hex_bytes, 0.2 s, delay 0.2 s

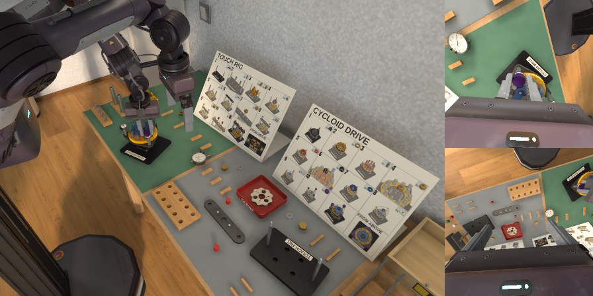R -107 469 631, 0 100 0, -45 0 89, 110. L -275 732 872, 0 100 0, -99 0 -15, 25. Base. Camera 869, 0 68 73, 100 0 0

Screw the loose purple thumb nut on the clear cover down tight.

8008008008008008000007FD8068017EC8009CDA36800800800
